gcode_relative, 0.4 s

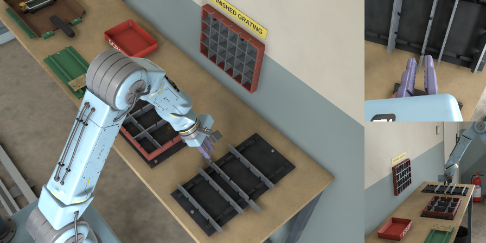R 514 -25 84, 23 -50 -83, -91 -42 0, 16. Base. Camera -5 -535 1145, 40 48 -78, 77 -64 0

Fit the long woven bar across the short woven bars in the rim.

G91 G1 X5.7 Y-51.8 Z-4.9 A0.4 B0.4 C-16.0 S16.0
